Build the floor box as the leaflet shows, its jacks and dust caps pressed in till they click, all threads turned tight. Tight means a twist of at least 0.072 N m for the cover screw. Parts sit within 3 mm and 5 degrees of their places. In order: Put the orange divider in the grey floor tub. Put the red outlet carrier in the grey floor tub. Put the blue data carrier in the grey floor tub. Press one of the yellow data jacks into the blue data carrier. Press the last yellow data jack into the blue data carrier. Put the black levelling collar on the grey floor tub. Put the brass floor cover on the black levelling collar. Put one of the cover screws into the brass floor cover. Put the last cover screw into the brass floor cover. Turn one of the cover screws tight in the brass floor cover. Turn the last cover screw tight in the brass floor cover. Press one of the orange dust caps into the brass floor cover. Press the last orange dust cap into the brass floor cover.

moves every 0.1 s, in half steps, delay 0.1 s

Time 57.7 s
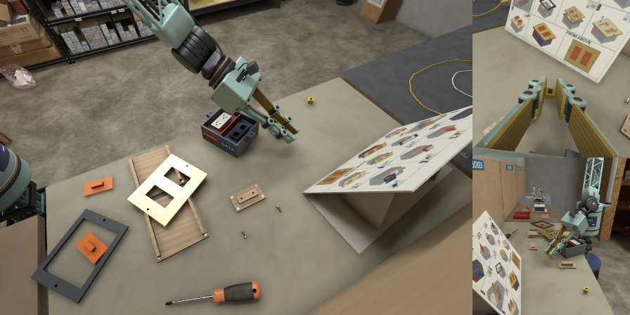C556 R537620357576557469462500408019e400479373

R409450529499520502500
R395482534499524502500
R395500534497524501500
R406508531496522502500
R428520522498518503500
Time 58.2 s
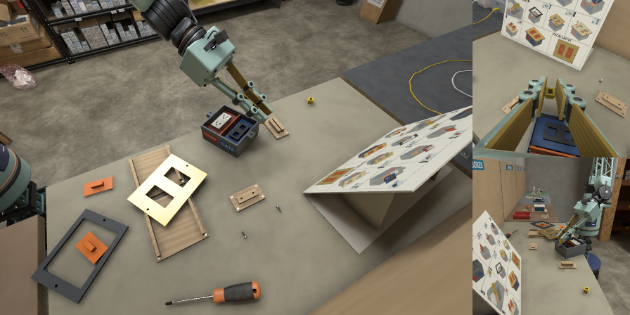C556 R515608365571557459449502414019e388464383

R448532515498514503500
R474538508
R491532504
R498518499
hold
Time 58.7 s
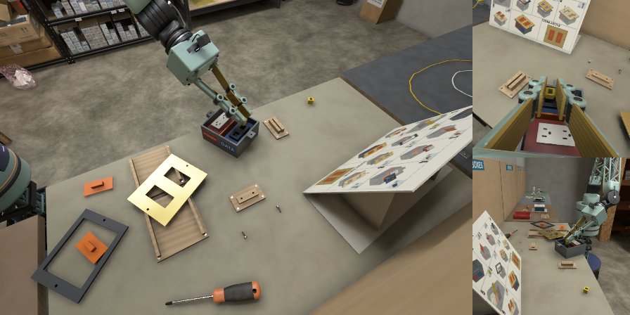C556 R503615368566557452441500419019e387466391

hold
hold
hold
R500504500
R500506500502500501500
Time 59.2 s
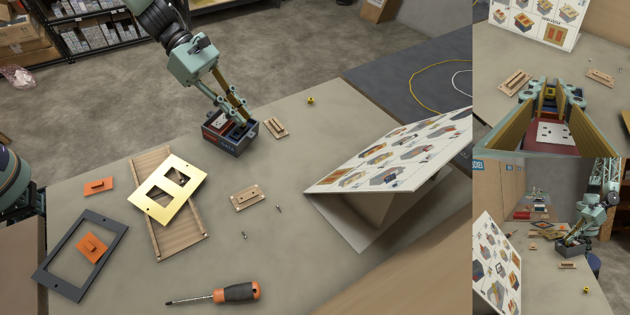C556 R503616368566558452441500419019e387467390

R501508498
R499506497502500501500
R500508500502498501500
R500510500
R500512500
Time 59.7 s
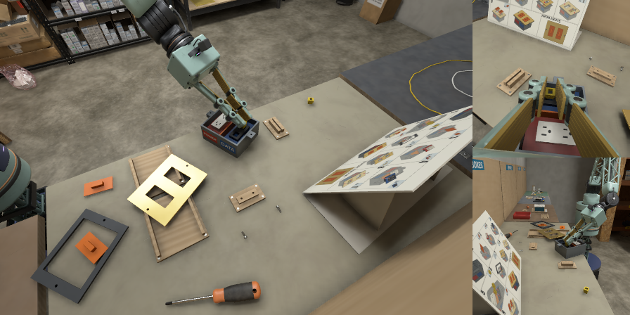C556 R503617368566559453442500419019e388467390

R500512500
R499510502
R499510502
R500510500
R500514500
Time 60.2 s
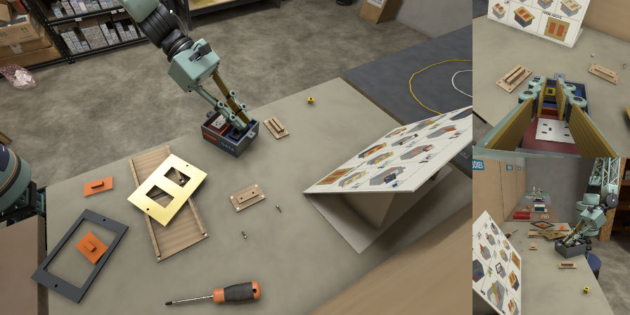C556 R503620368566559453442500419019e389469390

R500518500
R500500500500500500500
R500500500501500503500
hold
R501502498
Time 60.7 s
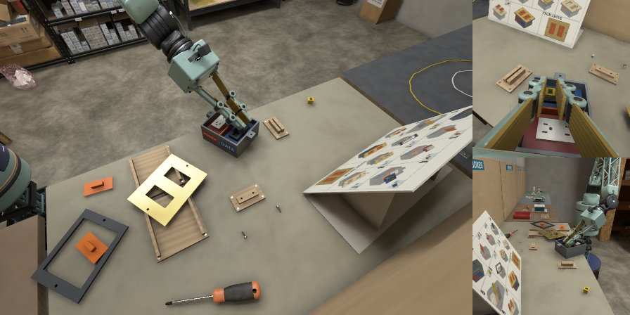C556 R503620368566558453442500419019e389470391

hold
hold
R500502500502500501510
R500502500502502501507
hold
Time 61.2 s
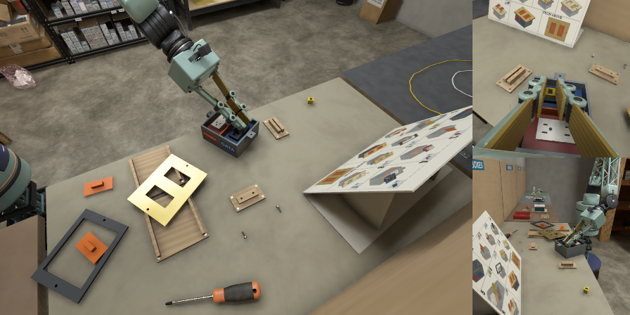C556 R503620368566558453442501419019e389469390

R500500500499500502500
hold
R500488500
R502474501
R517462515501496498500
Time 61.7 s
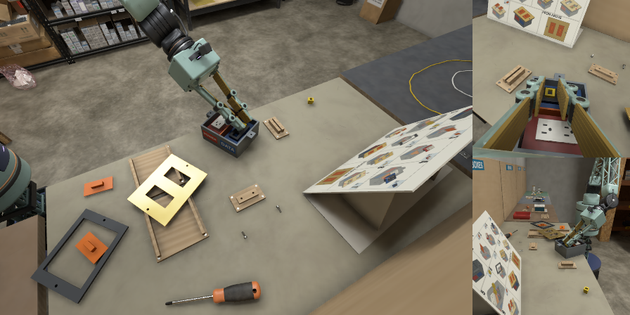C556 R503619368566559453442500419026e389469390

R540458534499488497500
R566472553498480496500
R583488567496476495508
R596500578497472493500
R596500580498470492500
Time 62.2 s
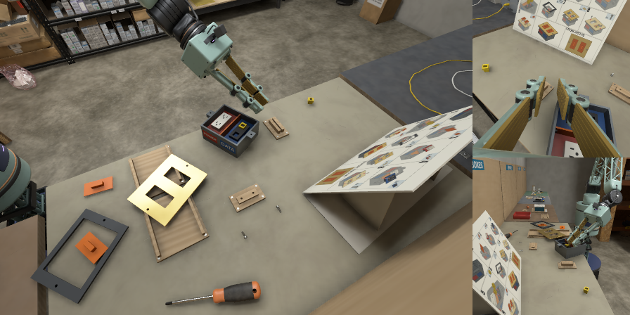C556 R518612380573557461454499411028e388468391

R595500579499468490500
R595502582499468490500
R591506577501470491500
R587508572501470491500
R575522561501474491500
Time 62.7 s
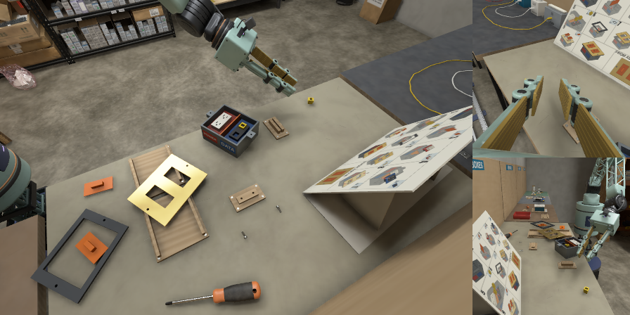C556 R543613401583552479476499403034e396481394

R561536549502482492500
R542540535501488494500
R523536519
R509520508
hold
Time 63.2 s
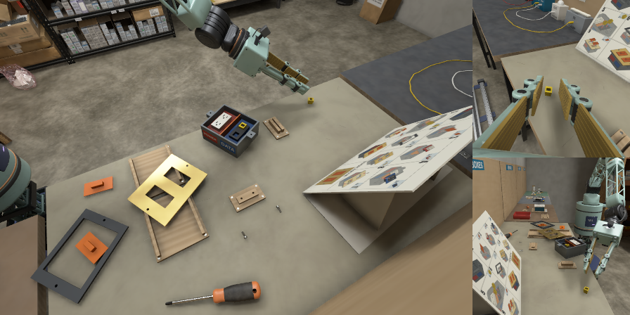C556 R555621411586549488486499401034e403495396

hold
hold
hold
R510506499
R520514498
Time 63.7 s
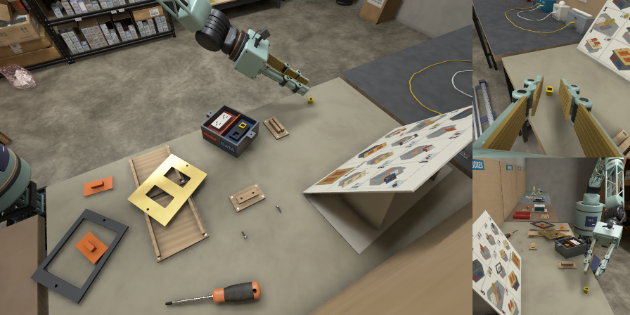C556 R555621411587549489487500401034e404496396

R535526496501502498500
R543530496501502498500
R538534495
R525528497501502498500
R512522500
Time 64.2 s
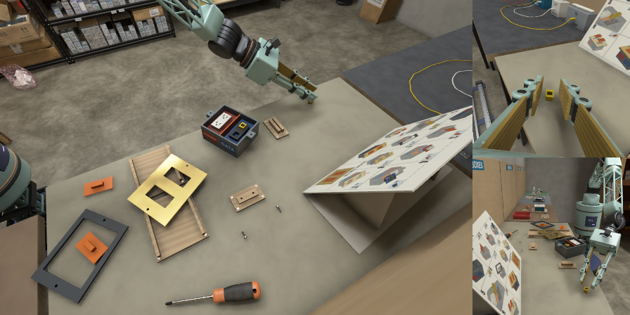C556 R564629409586549487485500401034e408506395

R503518502
R500508500
hold
hold
R500500500500498500466
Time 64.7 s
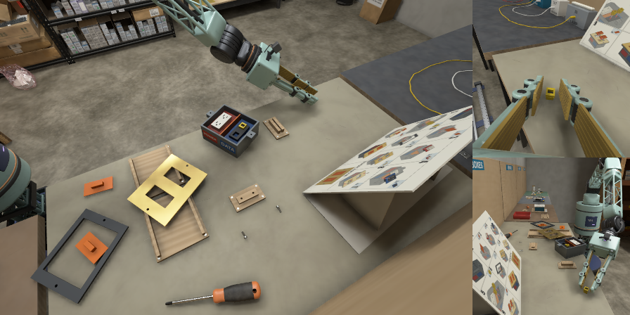C556 R565631410587548487485501401034e410510396

hold
R500500500
hold
hold
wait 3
R500484500
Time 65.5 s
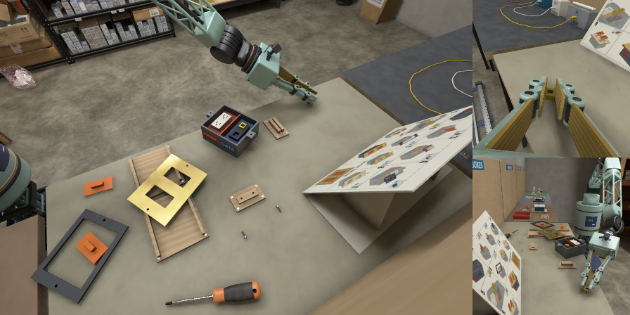C556 R565632410587548488486501401017e410510396

R500462500
R498428499499500502500
R494410494499498506500
R473420479495490516500
R453446462491478525500
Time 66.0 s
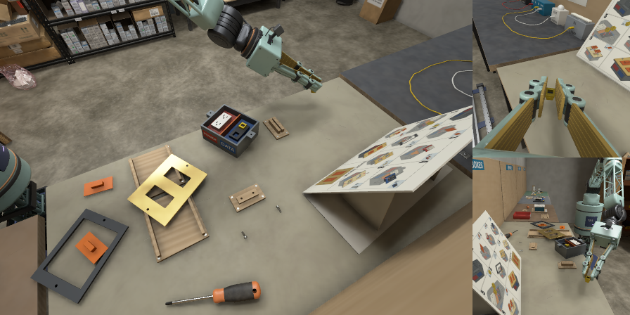C556 R564616409586550488487499401017e406500394

R444466454492472528500
R454482460494476525500
R462494470497480520500
R466504475499484513500
R467504473500484512500
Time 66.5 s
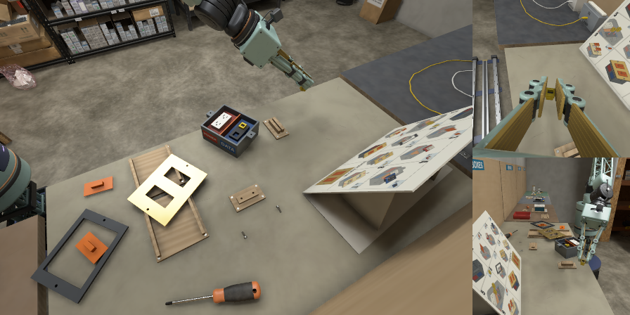C556 R553609400577564501508493401017e399480381

R467504473497482512500
R464506471498482515500
R466504475500486512500
R473508479499490509500
R480508487500490504500
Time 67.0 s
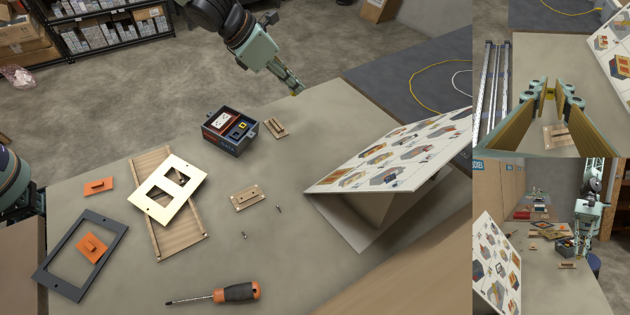C556 R545609394569571511523493403017e397474372

R487500490502492501500
R486500489502492501500
R487500490503492499500
R492498490503492499500
R481506488502492501500
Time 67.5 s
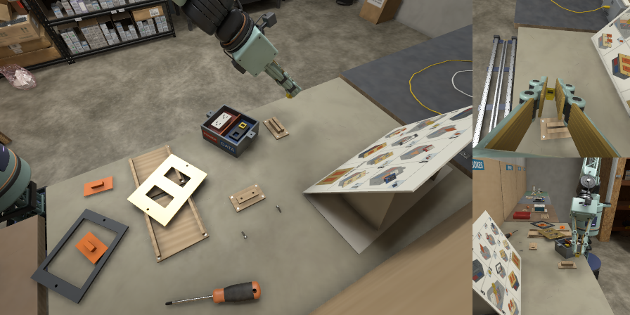C556 R541610391566573516530493405017e395471368

R483506490502494504500
R490500489502494501500
R483506490501492503500
R487500490501492503500
R487500490501492503500
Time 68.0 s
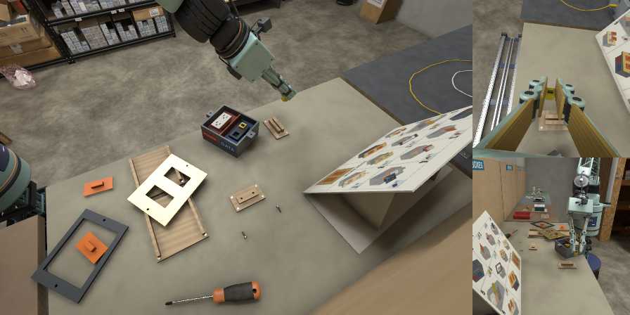C556 R538609388565573521536495407017e395470364

R486502489501492503500
R470502477502484504500
R447502460507472504500
R429500444513462501500
R418502435518458497500
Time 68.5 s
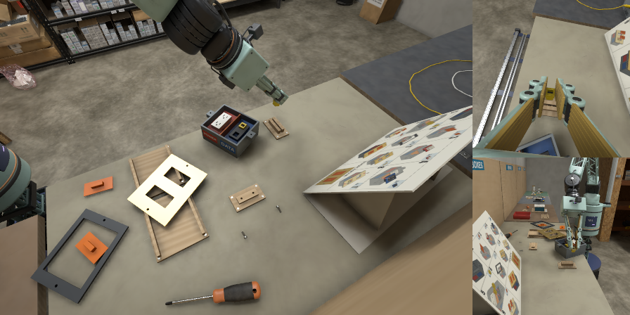C556 R529609382560574532550497413017e393467356

R414502433521456492500
R413500432524458487500
R416502434524462484500
R426504441524470480500
R440510452520478482500
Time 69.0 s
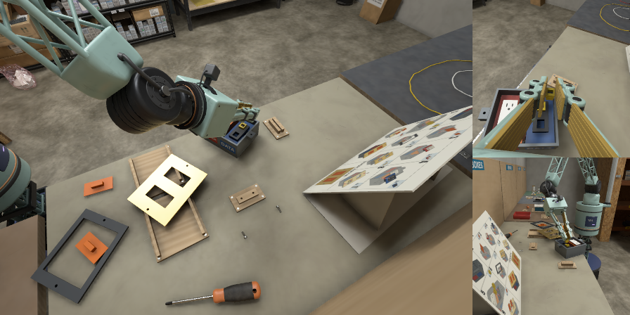C556 R507610364552559561576501434017e391466329

R456522464516486486500
R471530478510492492500
R487532490
R497524498
R500514500499498502500
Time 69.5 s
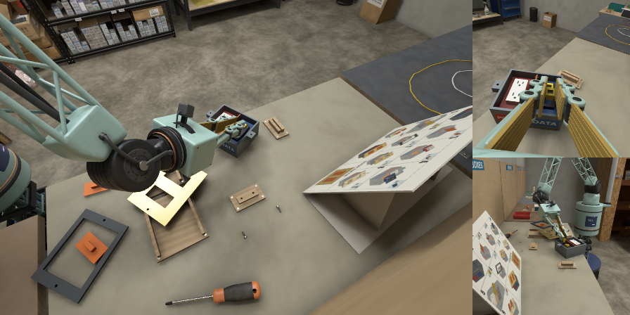C556 R498616358552547571581500441017e394475315

hold
hold
hold
hold
hold
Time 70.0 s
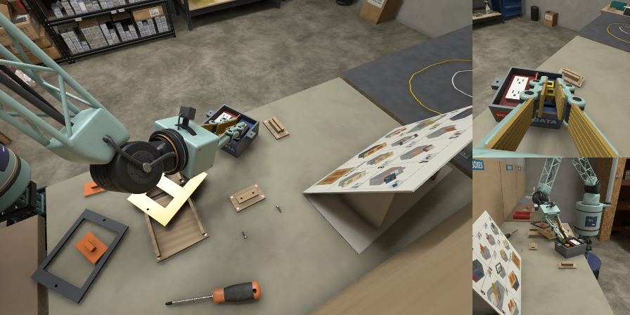C556 R498617357551548571581500442017e394476314

R499500502
R495504504
R495508504
R499510502
R502510501
R500510500
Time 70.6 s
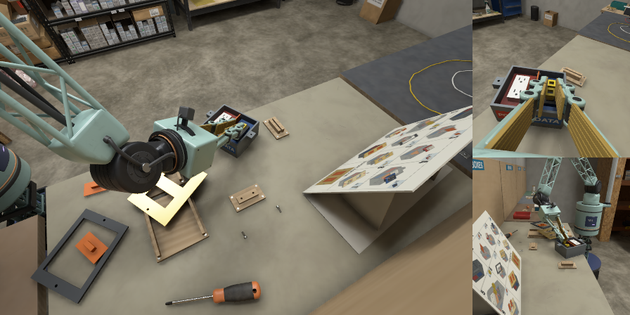C556 R497618358551548571581500442017e395477315

R500512500
R501510498
R500510500
R500512500
R500516500
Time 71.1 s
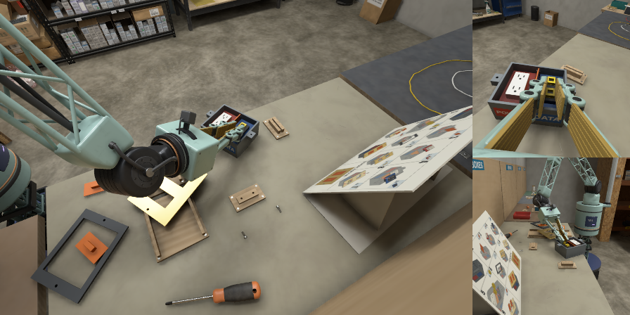C556 R498620358551548571581500442017e396479314

R500520500
R500502500
hold
hold
hold
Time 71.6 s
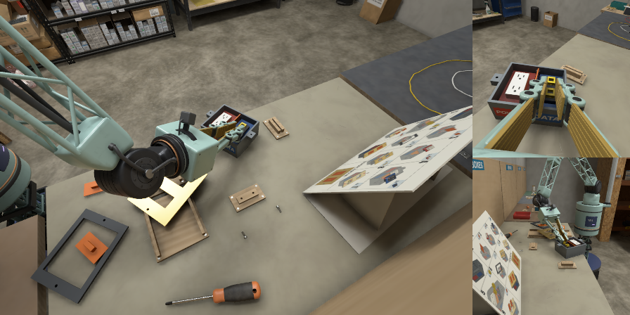C556 R498621358551548571581500442017e396479314

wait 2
R500504500
R500508500
R500512500
R500518500
R499522502
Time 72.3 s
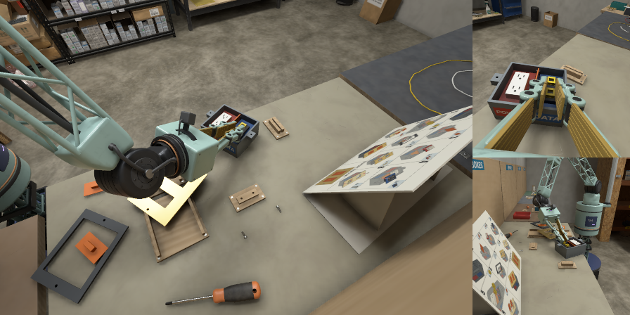C556 R498621358551547572581500442017e396479314

R499528502
R499530502
R502502501500500500500
R502502501496500502500
hold
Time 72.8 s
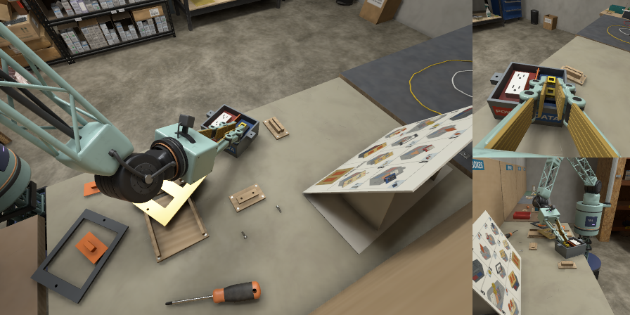C556 R498621358552546572581500442017e397480313

hold
R498502499500502500500
hold
hold
hold
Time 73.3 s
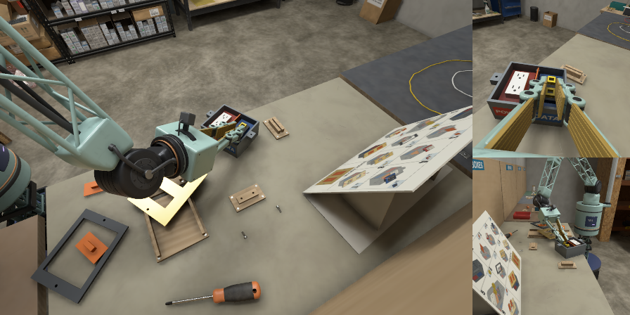C556 R498621358552547571581500441017e396479314

R500502500499500502510
R500502500499500502507
hold
hold
R499498502
R499484502
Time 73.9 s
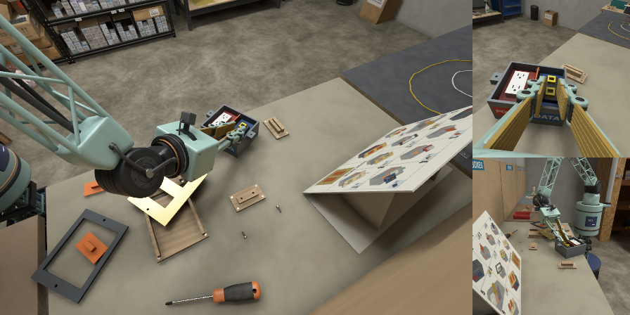C556 R498621358551548571581500442024e396479314

R493468496500504504500
R478458482497518517500
R460462466496534533500
R439478451493552545500
R428494437492564551540
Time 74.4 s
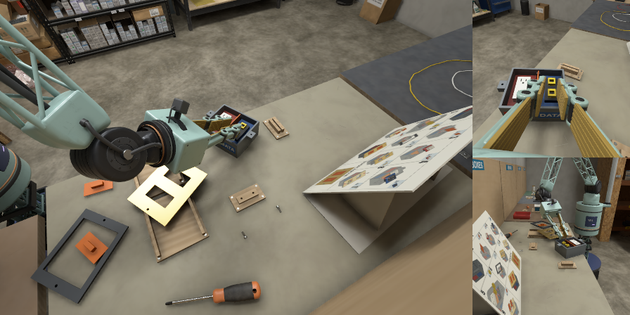C556 R493614355554555564572509432024e388467317

R420500435492572551540
R418502431491576549540
R415504432489578545540
R418502431488578539540
R424502437487574532540
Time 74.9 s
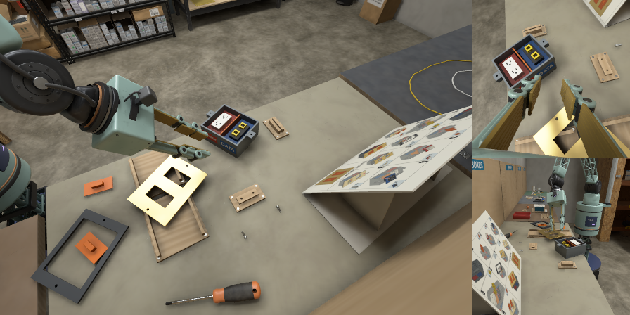C556 R473613337555580525509525403050e369443328

R429502444488568528540
R442506460489552521540
R463506477491532515540
R480506487493518507540
R486504492493514503534
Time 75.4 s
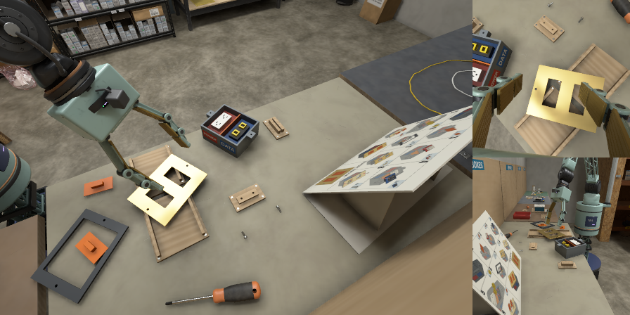C556 R457613324543590494455516412122e361435338

R487504490493512503500
R487504490494512501500
R487502490496512502500
R488500493496512502500
R486502492496512502500
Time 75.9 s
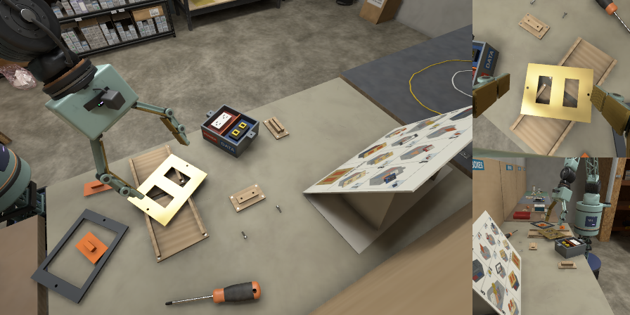C556 R454613321539591487445511417156e361435340

R487502490496512502500
R488502488498512503500
R489500491498512503500
R487502490496512502500
R479500485495520504500
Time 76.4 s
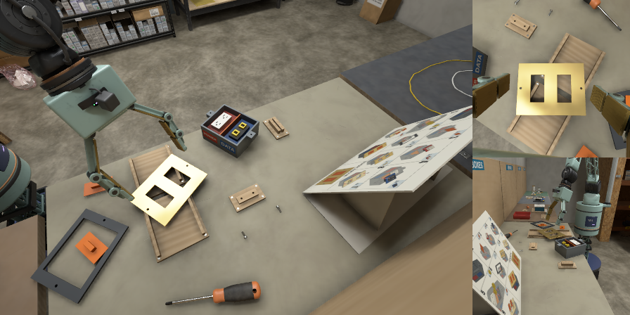C556 R451613319535592480436508424156e361434342

R456500464490542505500
R435500446481564507500
R425502439475576506500
R424502437469578504500
R422502436466576502500
